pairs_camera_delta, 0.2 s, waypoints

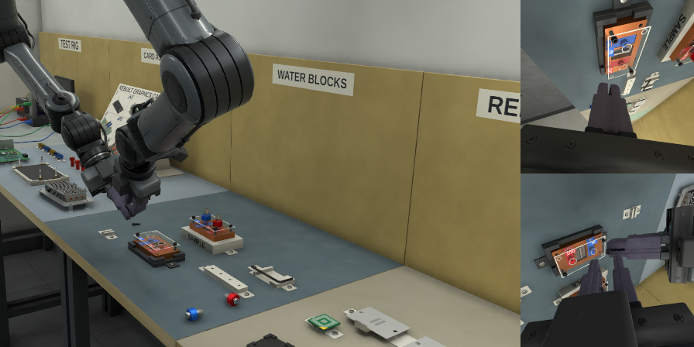R -259 61 1215, -20 58 79, -62 -70 35, 18. L -283 83 1263, 54 83 -15, 82 -47 32, 2. Base. Camera 505, 3 -97 -25

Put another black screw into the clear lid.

R: position x=-3 y=+6 z=+11 rotation rx=+3.6 ry=+0.0 rz=+0.5 | L: position x=+5 y=-4 z=-2 rotation rx=-6.9 ry=-6.5 rz=-2.0 grip=-2 | base forward=+0 left=+0 turn_left=+0.0
